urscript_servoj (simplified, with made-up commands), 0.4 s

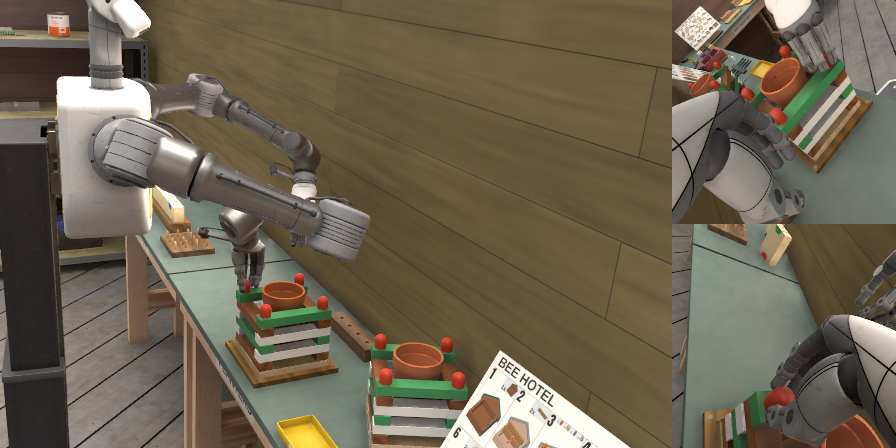R joints 66 30 -86 122 -146 60 -125, 365 73 183, 0 1 -100, 50 87 1, 16, tips 16 34 134, 24 66 135, 5 67 134, -11 61 132. L joints 64 67 -76 107 117 -54 -67, 545 228 234, 0 0 -100, 26 97 0, 31, tips 15 -27 134, 25 -74 135, 7 -74 136, -12 -74 132. Torso joints 894. Camera -37 -1546 926, 34 88 -33, 94 -34 7
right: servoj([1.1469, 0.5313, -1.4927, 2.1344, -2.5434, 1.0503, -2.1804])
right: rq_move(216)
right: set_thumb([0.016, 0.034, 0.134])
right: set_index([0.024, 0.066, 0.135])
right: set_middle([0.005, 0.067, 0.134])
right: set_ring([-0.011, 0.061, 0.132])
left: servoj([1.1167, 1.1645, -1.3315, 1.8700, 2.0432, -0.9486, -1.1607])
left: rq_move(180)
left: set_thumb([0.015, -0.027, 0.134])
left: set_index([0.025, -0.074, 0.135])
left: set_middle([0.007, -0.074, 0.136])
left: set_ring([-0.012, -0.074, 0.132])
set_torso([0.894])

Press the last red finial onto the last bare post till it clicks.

right: servoj([1.1455, 0.5294, -1.4960, 2.1282, -2.5415, 1.0496, -2.1807])
right: rq_move(252)
right: set_thumb([0.016, 0.041, 0.131])
right: set_index([0.024, 0.061, 0.134])
right: set_middle([0.005, 0.065, 0.134])
left: servoj([1.1180, 1.1643, -1.3300, 1.8673, 2.0463, -0.9520, -1.1621])
left: set_thumb([0.014, -0.027, 0.134])
left: set_ring([-0.012, -0.074, 0.131])
set_torso([0.893])
